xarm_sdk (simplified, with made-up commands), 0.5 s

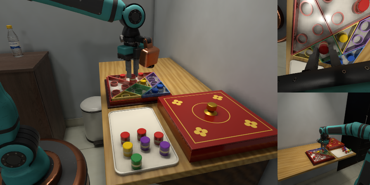R 539 112 93, 0 -1 -100, 80 60 -1, 26. Camera 499 -579 366, 8 88 -46, 100 -10 0
arm.set_servo_cartesian([538.8, 111.8, 92.7, -179.5, 0.3, 126.7])
arm.set_gripper_position(201)

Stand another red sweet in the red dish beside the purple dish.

arm.set_servo_cartesian([547.2, 193.7, 82.2, -179.8, -0.1, 126.7])
arm.set_gripper_position(178)
